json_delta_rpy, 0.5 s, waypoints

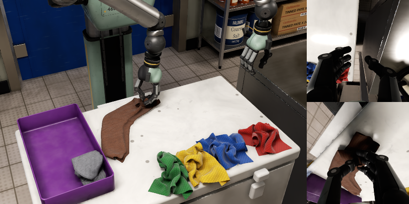R 423 -38 887, 6 -20 -98, 59 80 -13, 0, tips 0 -6 143, 23 5 144, 0 12 147, -23 4 145. L 555 369 1002, 0 1 -100, 0 100 1, 34, tips 0 26 145, 23 -25 147, 0 -25 147, -23 -25 147. Base. Camera 1524 -527 1780, -72 34 -60, 43 90 0

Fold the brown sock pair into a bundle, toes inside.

{"right": {"position": {"x": 4.5, "y": 6.7, "z": -1.1}, "thumb": {"thumb_x": 0.0, "thumb_y": 4.8, "thumb_z": -2.0}, "index": {"index_x": 0.0, "index_y": 0.1, "index_z": 0.0}, "middle": {"middle_x": 0.0, "middle_y": -7.3, "middle_z": -2.4}, "ring": {"ring_x": 0.0, "ring_y": 0.8, "ring_z": 0.0}}, "left": {"position": {"x": -0.1, "y": -0.2, "z": 0.1}, "thumb": {"thumb_x": 0.0, "thumb_y": 0.1, "thumb_z": -0.1}, "index": {"index_x": 0.0, "index_y": 0.0, "index_z": -0.1}, "middle": {"middle_x": 0.0, "middle_y": -0.1, "middle_z": -0.1}, "ring": {"ring_x": 0.0, "ring_y": -0.1, "ring_z": -0.1}}, "base": {"forward": -0.2, "left": 0.0, "turn_left": 0.0}}
